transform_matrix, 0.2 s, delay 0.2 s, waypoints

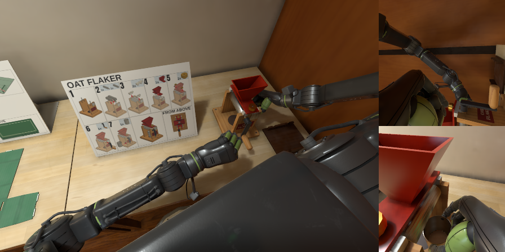R 350 -472 879, 15 56 -81, 97 -25 0, 34, tips 15 14 124, 15 80 125, 6 45 63, -10 43 56, -22 42 51. L 241 -282 964, 47 -83 -31, 62 56 -55, 0, tips 21 -44 80, 17 -48 125, 6 -44 74, -10 -40 66, -23 -39 60. Base. Head -29 56. Camera 83 -38 1420, 49 -27 -83, -49 -87 0
right matrix: 0.204 0.968 0.146 0.350 0.789 -0.251 0.561 -0.472 0.579 0.001 -0.815 0.879; gripper: 0.034; thumb: 0.015 0.014 0.124; index: 0.015 0.080 0.125; middle: 0.006 0.045 0.063; ring: -0.010 0.043 0.056; little: -0.022 0.042 0.051
left matrix: -0.627 0.623 0.468 0.241 -0.066 0.556 -0.828 -0.282 -0.777 -0.550 -0.308 0.964; gripper: 0.000; thumb: 0.021 -0.044 0.080; index: 0.017 -0.048 0.125; middle: 0.006 -0.044 0.074; ring: -0.010 -0.040 0.066; little: -0.023 -0.039 0.060
base: 0.000 0.000 0.000
head: -0.507 0.979

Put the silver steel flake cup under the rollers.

right matrix: 0.204 0.968 0.147 0.351 0.789 -0.251 0.561 -0.472 0.579 0.002 -0.815 0.878; gripper: 0.042; thumb: 0.015 0.007 0.124; index: 0.015 0.087 0.125; middle: 0.006 0.044 0.066; ring: -0.010 0.042 0.058; little: -0.021 0.040 0.052
left matrix: -0.626 0.623 0.468 0.240 -0.066 0.556 -0.828 -0.282 -0.777 -0.549 -0.307 0.964; index: 0.016 -0.049 0.125; middle: 0.006 -0.043 0.075; little: -0.023 -0.038 0.061
head: -0.501 0.978
